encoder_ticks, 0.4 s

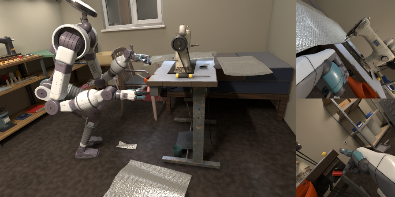R joints 11 2 21 134 11 -26 83, 582 -379 660, 90 38 -21, 39 -92 2, 0, tips 81 107 104, 26 61 153, 8 55 93. L joints 40 19 -6 135 47 -62 73, 636 45 776, 15 -96 -25, -96 -20 19, 0, tips 30 -54 100, 26 -60 154, 8 -54 93. Torso joints 215. Base. Camera 530 -1597 1132, 5 92 -39, 99 -9 -8
2173,2074,2291,3571,2174,1752,2994,0,81,107,104,26,61,153,8,55,93,2504,2269,1982,3588,2579,1345,2883,0,30,-54,100,26,-60,154,8,-54,93,215,0,0,2048

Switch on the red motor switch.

2177,2075,2297,3586,2176,1739,2994,0,34,51,96,24,67,155,9,54,92,2504,2269,1981,3588,2578,1345,2883,0,30,-55,99,26,-59,153,8,-54,93,215,0,0,2048
